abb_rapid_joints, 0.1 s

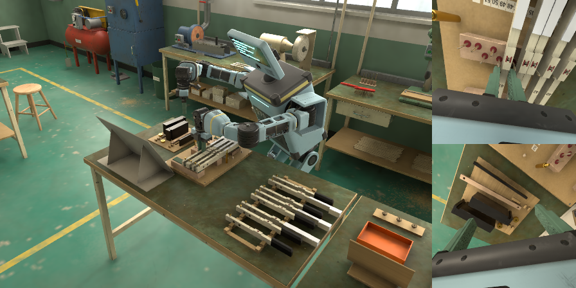R joints 126 54 -84 104 -81 102 -108, 490 -288 223, 0 0 -100, 35 94 0, 110. L joints 111 7 -89 84 85 -90 100, 497 -27 81, 0 0 -100, -41 91 0, 16. Torso joints 411. Base. Camera 1137 1405 1032, -39 -77 -50, -90 44 1
T_ROB_R: MoveAbsJ [125.8,54.1,-83.9,104.0,-81.0,101.7,-108.3], vmax, fine, tool0;
T_ROB_R: g_MoveTo 110.0;
T_ROB_L: MoveAbsJ [111.1,7.3,-89.1,83.5,84.9,-89.5,100.1], vmax, fine, tool0;
T_ROB_L: g_MoveTo 15.6;
Set_torso [410.7];
Set_base [0.0,0.0,0.0];

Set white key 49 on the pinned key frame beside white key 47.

T_ROB_L: MoveAbsJ [111.4,7.3,-88.9,83.6,85.2,-89.8,100.1], vmax, fine, tool0;
T_ROB_L: g_MoveTo 27.0;
